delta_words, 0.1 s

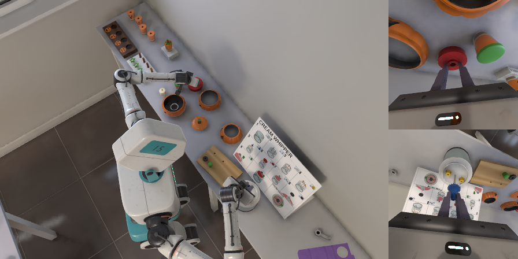R 129 1450 445, 37 85 38, -71 0 70, 16. L -124 1619 1155, 24 84 50, -90 0 43, 33. Base. Camera 2479, -7 89 46, 100 8 0

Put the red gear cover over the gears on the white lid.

R down 12 tipaway 0 close 16 L right 0 tipaway 0 close 6 B500500500
